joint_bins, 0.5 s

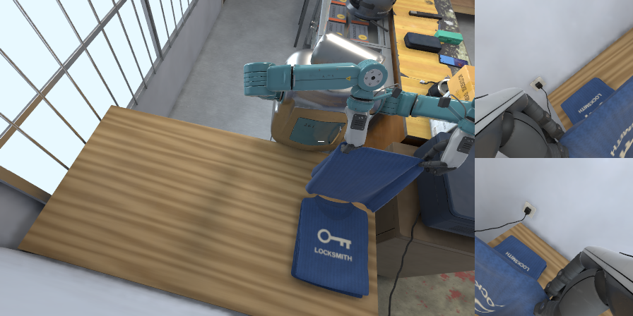R joints 147 14 -82 95 107 -99 93, 398 5 418, -12 12 -99, 98 -12 -14, 2, tips 20 31 125, 22 49 125, 5 46 125. L joints 141 54 -78 105 107 -102 52, 425 231 419, -15 -9 -98, -98 12 14, 1, tips 13 -33 124, 21 -49 125, 3 -50 126. Torso joints 228. Base. Camera 839 -304 1045, -49 -3 -87, -13 99 4

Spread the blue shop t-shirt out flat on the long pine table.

123 144 135 153 127 145 152 0 128 128 128 128 128 128 128 128 128 122 147 135 139 139 140 137 0 128 128 128 128 128 128 128 128 128 128 128 128 128
